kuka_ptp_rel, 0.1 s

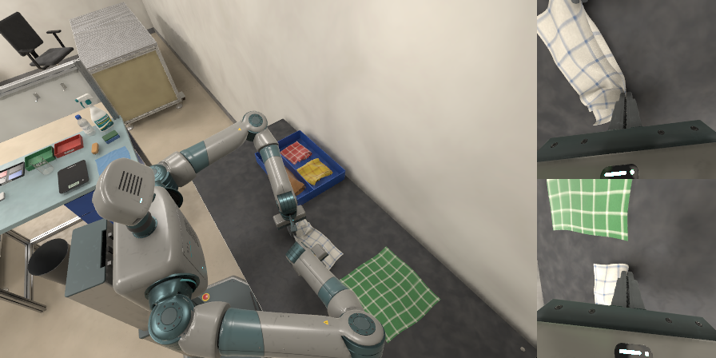R joints 88 30 -120 124 44 -68 9, 539 -105 25, 38 7 -92, -91 -16 -39, 2. L joints 89 24 -118 116 74 -65 5, 491 87 14, 3 0 -100, -100 0 -3, 2. Torso joints 751. Base. Camera 320 -497 1150, 12 63 -77, 93 -35 -13

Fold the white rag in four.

R: PTP_REL {A1 0.83, A2 -0.15, A3 0.21, A4 -0.96, A5 3.12, A6 0.97, A7 -1.77}
R: GRIP(0.0)
L: PTP_REL {A1 0.11, A2 -0.16, A3 -0.32, A4 2.04, A5 -4.12, A6 -1.55, A7 4.10}
L: GRIP(0.0)
